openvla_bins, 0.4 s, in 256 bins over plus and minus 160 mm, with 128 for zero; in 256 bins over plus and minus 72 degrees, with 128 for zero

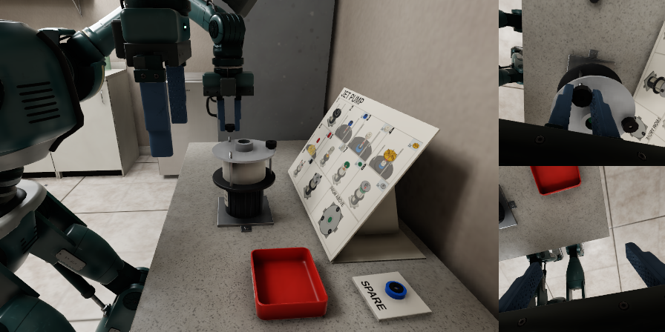R -91 -46 356, 0 91 41, 7 41 -91, 110. L -46 -96 722, 0 92 40, 100 -1 2, 23. Base. Camera 404, 0 -92 -40

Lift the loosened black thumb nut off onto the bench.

128 128 128 128 128 128 255 91 104 156 128 181 151 0 128 128 128
